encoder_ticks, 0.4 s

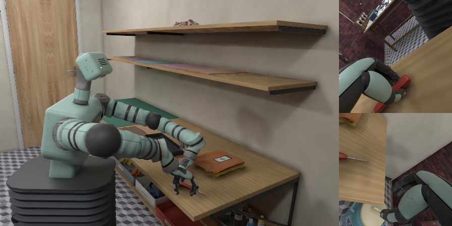R joints 105 83 -105 128 65 -64 104, 506 -251 888, 2 0 -100, 100 -3 2, 40, tips 13 13 104, 18 65 105, 3 65 105. L joints 85 17 -67 54 139 -95 -55, 510 -62 814, 0 0 -100, 65 76 0, 13, tips 13 -28 104, 17 -53 105, 3 -54 105. Torso joints 183. Base. Camera 394 -1103 1431, 5 96 -27, 100 -5 3
3238,2996,853,3499,2792,1321,3237,40,13,13,104,18,65,105,3,65,105,3019,2243,1291,2663,3627,971,1428,13,13,-28,104,17,-53,105,3,-54,105,183,0,0,2048

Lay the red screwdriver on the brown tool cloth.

3238,2996,853,3499,2792,1320,3237,40,13,13,104,18,66,105,3,66,105,3041,2289,1304,2739,3635,980,1494,0,15,-44,98,17,-42,102,3,-48,102,183,0,0,2048
